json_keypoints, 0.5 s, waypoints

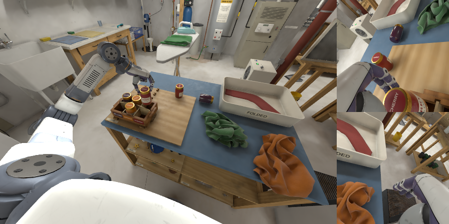R 460 -396 242, 0 0 -100, 88 -48 0, 96, tips 15 -12 123, 21 106 124, 4 106 125, -13 107 122, -28 104 102. L 532 319 187, 1 0 -100, -71 70 0, 45, tips 15 -15 125, 25 -75 126, 6 -75 126, -10 -43 56, -22 -42 51. Camera 124 29 542, 63 24 -74, 36 -93 0
{"right": {"points": [459.9, -396.6, 362.4, 408.8, -368.8, 242.5, 510.9, -424.0, 242.4], "thumb": [14.9, -12.0, 123.1], "index": [21.1, 105.7, 124.2], "middle": [4.0, 106.3, 125.3], "ring": [-12.5, 106.7, 121.6], "little": [-28.1, 104.4, 102.2]}, "left": {"points": [531.6, 319.2, 306.5, 509.4, 342.1, 186.4, 555.5, 296.6, 186.6], "thumb": [14.6, -15.0, 124.5], "index": [24.6, -74.6, 125.6], "middle": [6.4, -74.7, 125.6], "ring": [-10.1, -42.9, 56.0], "little": [-21.8, -41.6, 50.7]}}

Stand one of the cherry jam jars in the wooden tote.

{"right": {"points": [459.7, -396.6, 362.5, 408.5, -369.0, 242.6, 510.6, -424.0, 242.4]}, "left": {"points": [531.5, 317.4, 288.1, 514.0, 336.1, 168.3, 549.7, 300.9, 168.0], "thumb": [16.8, -39.0, 120.3], "index": [23.0, -62.5, 123.4], "middle": [6.1, -62.4, 122.2], "ring": [-10.2, -43.2, 55.8], "little": [-21.4, -41.6, 50.7]}}
